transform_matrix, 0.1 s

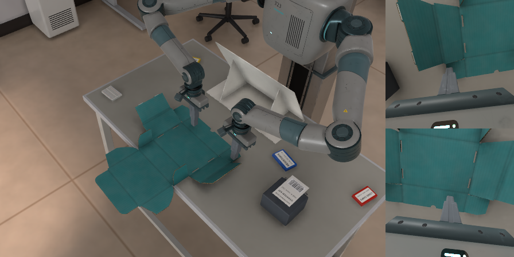R 509 -100 40, 0 5 -100, -3 -100 -5, 0. L 508 137 43, 1 -5 -100, -3 -100 5, 0. Base. Camera 1270 761 1285, -44 -50 -75, -76 65 1
right matrix: 1.000 -0.026 0.004 0.509 -0.026 -0.998 0.049 -0.100 0.003 -0.049 -0.999 0.040; gripper: 0.000
left matrix: 1.000 -0.027 0.008 0.508 -0.027 -0.998 -0.054 0.137 0.010 0.054 -0.998 0.043; gripper: 0.000
base: 0.000 0.000 0.000

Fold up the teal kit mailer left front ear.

right matrix: 1.000 -0.026 0.004 0.501 -0.026 -0.998 0.052 -0.096 0.003 -0.052 -0.999 0.010
left matrix: 1.000 -0.027 0.008 0.508 -0.027 -0.998 -0.055 0.162 0.009 0.055 -0.998 0.016
